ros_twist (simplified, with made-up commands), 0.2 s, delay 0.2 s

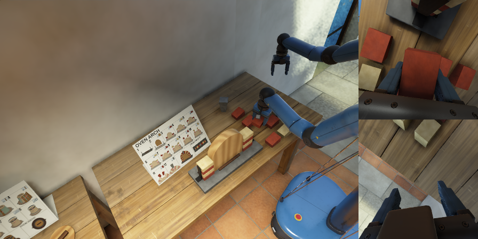R 608 -354 179, -15 20 -97, 81 59 0, 78. L 517 41 124, 8 0 -100, 100 1 8, 59. Base. Camera 144 890 1194, 54 -39 -74, -72 -68 -16

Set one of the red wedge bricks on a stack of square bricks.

right_twist: {linear: {x: 0.000, y: 0.000, z: 0.000}, angular: {x: 0.00, y: 0.00, z: 0.00}}
right_gripper: {position: 0.078}
left_twist: {linear: {x: 0.068, y: 0.168, z: 0.209}, angular: {x: -0.19, y: -0.29, z: 1.21}}
left_gripper: {position: 0.043}
cmd_vel: {linear: {x: 0.000, y: 0.000}, angular: {z: 0.00}}
